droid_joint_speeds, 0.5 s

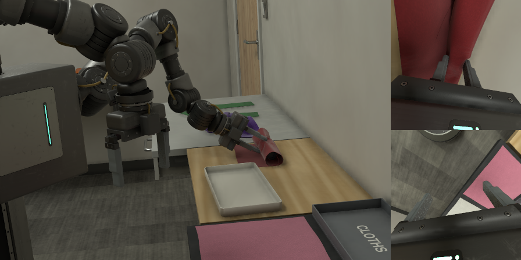R joints 140 -12 -123 93 -42 47 -159, 453 60 202, 0 0 -100, 0 100 0, 110. L joints 30 118 -107 117 38 -31 19, 234 770 37, 61 59 -53, 39 36 85, 33. Torso joints 586. Base. Camera 1195 -618 532, -64 73 -25, 76 65 -7

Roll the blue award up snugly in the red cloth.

[0.00, 0.00, 0.00, 0.00, 0.00, 0.00, 0.00, 0.00, -0.01, 0.00, 0.01, 0.00, -0.01, 0.00, 0.01, 0.79, 0.000, 0.000, 0.000, 0.000]
